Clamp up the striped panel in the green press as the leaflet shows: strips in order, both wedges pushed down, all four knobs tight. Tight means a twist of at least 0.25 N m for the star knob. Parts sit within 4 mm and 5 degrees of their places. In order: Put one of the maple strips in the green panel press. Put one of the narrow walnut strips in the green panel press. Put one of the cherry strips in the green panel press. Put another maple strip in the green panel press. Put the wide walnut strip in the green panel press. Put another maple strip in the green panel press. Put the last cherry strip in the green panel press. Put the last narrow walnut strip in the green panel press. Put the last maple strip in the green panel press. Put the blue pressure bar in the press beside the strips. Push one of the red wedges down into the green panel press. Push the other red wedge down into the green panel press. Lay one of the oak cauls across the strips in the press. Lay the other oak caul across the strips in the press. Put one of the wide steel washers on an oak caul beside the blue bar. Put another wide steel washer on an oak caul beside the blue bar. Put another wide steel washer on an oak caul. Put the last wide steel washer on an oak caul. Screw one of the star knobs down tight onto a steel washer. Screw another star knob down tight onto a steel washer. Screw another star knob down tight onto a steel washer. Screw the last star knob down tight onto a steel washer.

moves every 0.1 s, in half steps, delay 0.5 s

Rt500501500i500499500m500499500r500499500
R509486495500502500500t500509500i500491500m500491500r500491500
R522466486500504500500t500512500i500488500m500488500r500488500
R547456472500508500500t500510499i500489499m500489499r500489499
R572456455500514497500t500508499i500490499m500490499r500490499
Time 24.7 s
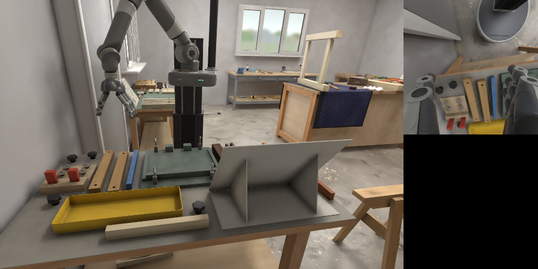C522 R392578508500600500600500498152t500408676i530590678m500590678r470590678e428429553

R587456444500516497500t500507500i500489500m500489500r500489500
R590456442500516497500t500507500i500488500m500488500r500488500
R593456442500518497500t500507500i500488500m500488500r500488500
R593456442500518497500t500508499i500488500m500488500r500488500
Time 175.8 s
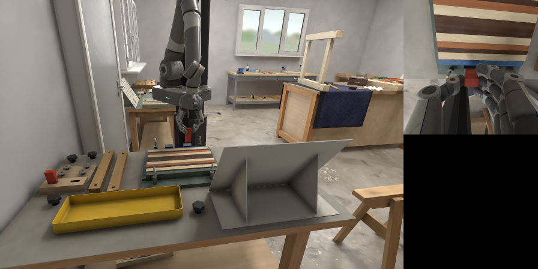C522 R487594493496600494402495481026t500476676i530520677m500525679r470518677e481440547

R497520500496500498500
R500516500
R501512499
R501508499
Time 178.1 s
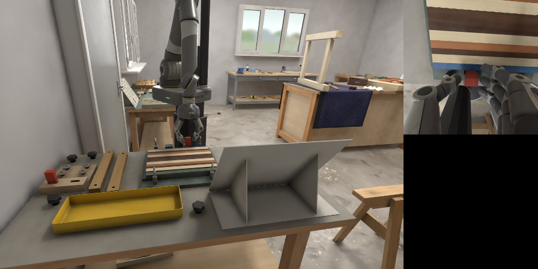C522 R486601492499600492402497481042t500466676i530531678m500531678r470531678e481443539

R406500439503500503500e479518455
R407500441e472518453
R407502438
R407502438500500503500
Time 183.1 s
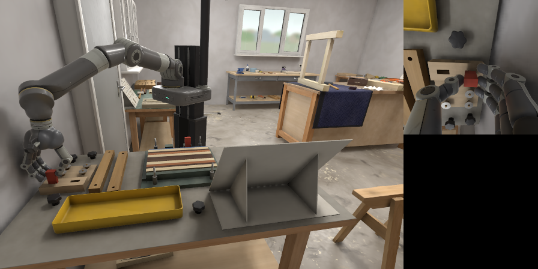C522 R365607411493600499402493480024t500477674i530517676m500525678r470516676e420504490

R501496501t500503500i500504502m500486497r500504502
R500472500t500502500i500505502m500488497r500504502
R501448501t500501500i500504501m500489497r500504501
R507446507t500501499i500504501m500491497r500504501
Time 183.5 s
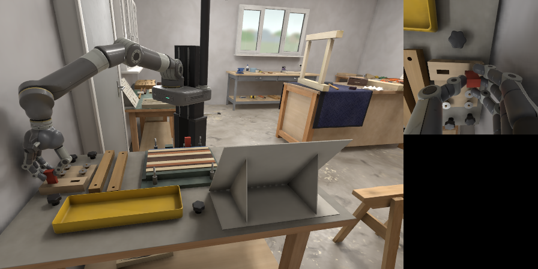C522 R365607411493600499402493480024t500480674i530512675m500527679r470511675e420504490

R519460515t500500499m500492498
R539478529500500500500t500501500i500502501r500502501
R561490547t500504499m500491497
R577494560499500501500t500508498i500498500m500490497r500498500
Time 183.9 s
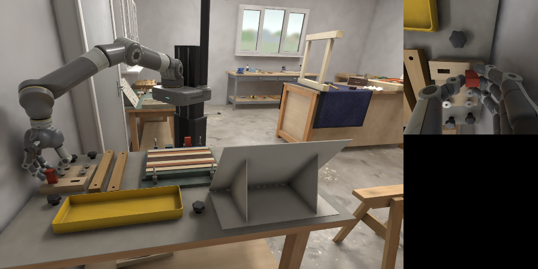C522 R365603411493600498402493480025t500477676i530516676m500526679r470515676e421500491

R584494564i500498499r500498499
R588494569i500498499r500498499
R589496570501500501500t500506499m500492498e564432536
R591496572500502500500t500505498e564438539
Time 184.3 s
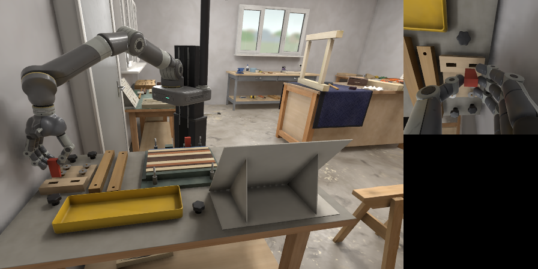C522 R374596418493600498402492480026t500474676i530520678m500523679r470518678e428486494

R594494572500502500500t500504499i500501501m500492498r500501501e555442544
R591494572t500503499
R592496571500500500500m500493498
R592496571t500502499i500501500r500501500
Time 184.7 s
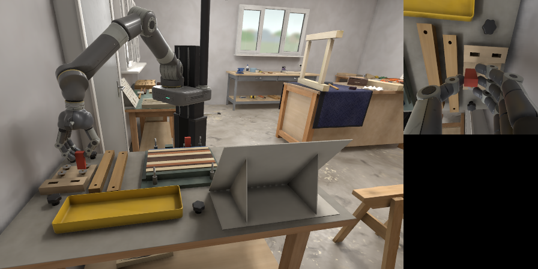C522 R390595431492600496402491480025t500475676i530517677m500523679r470516677e442467503

R592496571500500500500m500494498
R591496572
R591496572501500501500t500504499m500493498
R592494571t500506499i500499500m500492498r500499500
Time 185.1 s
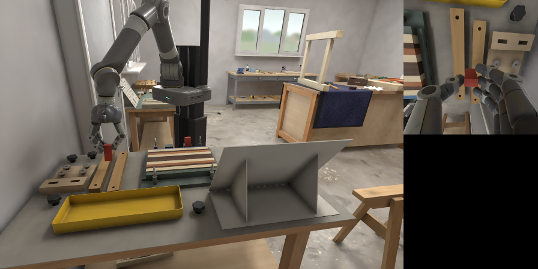C522 R411594447491599495402490481026t500475676i530518678m500524679r470517678e454455514

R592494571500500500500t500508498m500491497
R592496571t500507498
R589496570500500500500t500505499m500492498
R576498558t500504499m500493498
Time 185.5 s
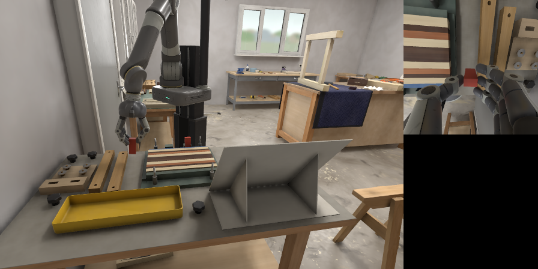C522 R434593465490599494403489481026t500474676i530519678m500523679r470518677e464446526

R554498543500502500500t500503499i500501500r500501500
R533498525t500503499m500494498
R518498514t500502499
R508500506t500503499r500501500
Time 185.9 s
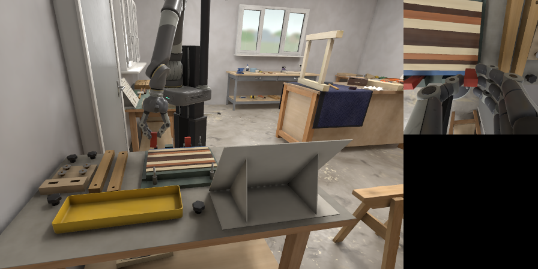C522 R455591481489599492403488481026t500475676i530518677m500523679r470517677e472440540

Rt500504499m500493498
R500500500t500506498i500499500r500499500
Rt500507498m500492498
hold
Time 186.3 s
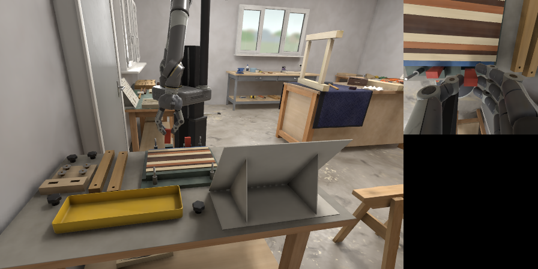C522 R463591488489599492402488482026t500474676i530519678m500523679r470518677e475439545

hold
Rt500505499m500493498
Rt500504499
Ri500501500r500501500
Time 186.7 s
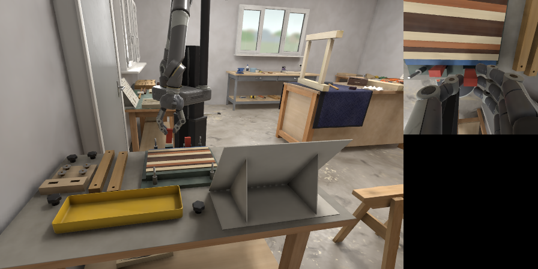C522 R464591488489599493402488482026t500474676i530519677m500523679r470518677e475439545

Rt500503499m500494498
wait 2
R500502500t500504499m500493498
R494514500500498494500t500505499m500492498r500499500
R490526498501498489500i500499500e479508468
R492530497501498489500e486512467
R497526500m500493498e496512471
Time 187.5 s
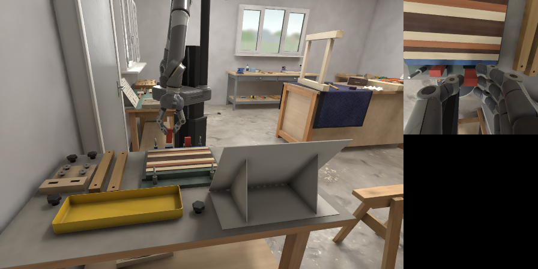C522 R464591488489599493402488482026t500474676i530519678m500523679r470518677e475439545

R501522501499500499500t500504499i500501500m500494498r500501500e498510477
R500522503497500500500t500503499e498508480
R497520500497500500500m500495498e495508483
R499518499497500500500r500501500
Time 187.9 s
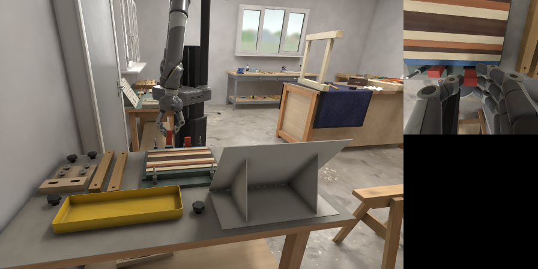C522 R462596488495600493402494481026t500474676i530519677m500523679r470517677e473440540

R500514500m500494498
R501510501t500505498i500499500m500493498r500499500
hold
R500502500t500506498m500492498
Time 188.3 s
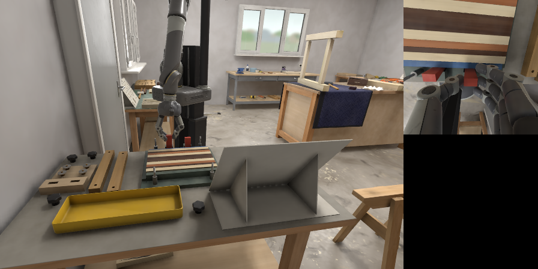C522 R462601488496600492402494480026t500474676i530519678m500523679r470518677e472443535

hold
hold
hold
hold
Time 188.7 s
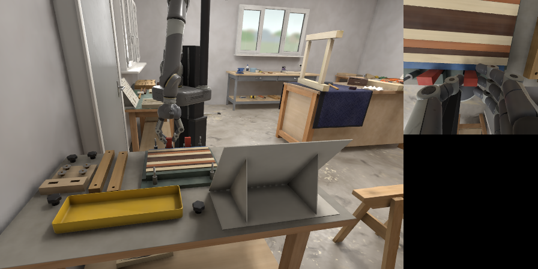C522 R463603488496600491402494480026t500474676i530519678m500523679r470518677e472444532

hold
hold
R500502500
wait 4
Rt500502499m500496499
Rt500499500m500499500
